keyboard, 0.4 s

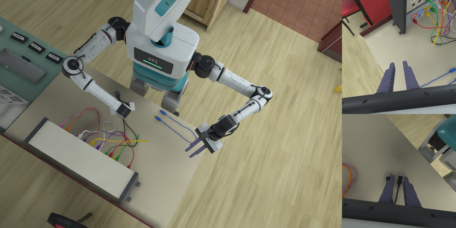R -128 1275 556, -14 86 48, 96 0 27, 24. L 240 1070 240, -42 86 -29, -56 0 83, 24. Base. Camera 2099, 13 92 37, 99 -13 0

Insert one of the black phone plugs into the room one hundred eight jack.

R> d7 f26 w3 e4
